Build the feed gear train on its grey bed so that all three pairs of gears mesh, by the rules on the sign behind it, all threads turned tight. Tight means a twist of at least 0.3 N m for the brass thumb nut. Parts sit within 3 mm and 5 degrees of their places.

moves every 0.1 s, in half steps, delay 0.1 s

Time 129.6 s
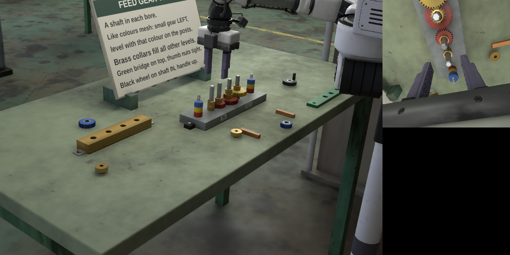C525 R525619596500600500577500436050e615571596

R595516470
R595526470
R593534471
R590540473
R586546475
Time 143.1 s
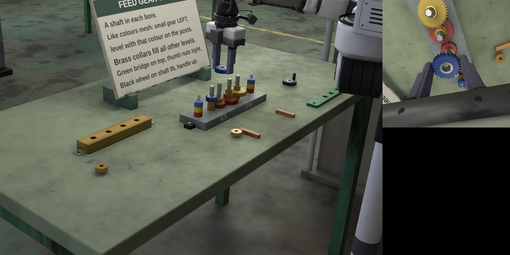C525 R529618603499600500566501425044e617571595

R506504501
hold
hold
R488508493500498500505
R480516484
R479520482
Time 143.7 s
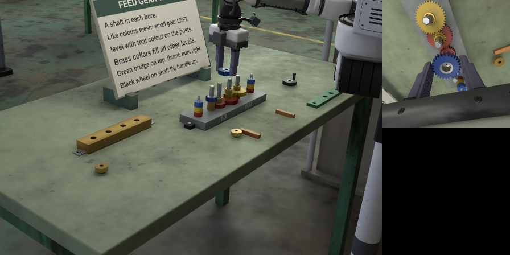C525 R530619603500600500566500425044e619572595

R484518486
R490516492501498502500
R496516498e497518502
R500522500e501522502
R500526500e503514501
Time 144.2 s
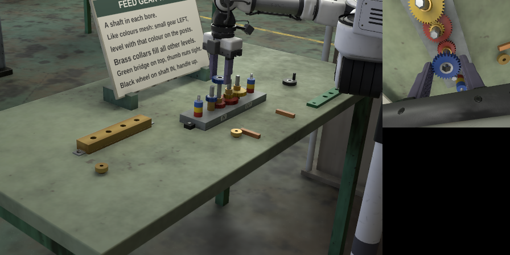C525 R526624600500600501567501426044e616575596

R500530500e503514501
R500532500500498500500
R500520500
hold
R502500499
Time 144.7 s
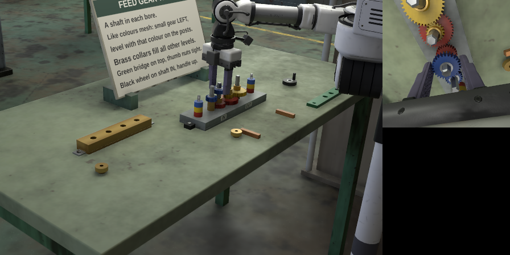C525 R526632600500600500568500426044e616579596

hold
hold
R498500501500496500500
R498500501500494500500
R500506500
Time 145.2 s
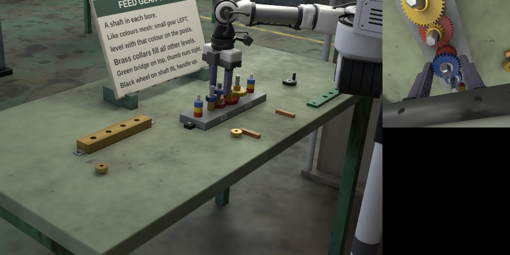C525 R526632600500600500568501427044e616579596

R500512500500498500500
R500516500
R500514500
R500508500
hold
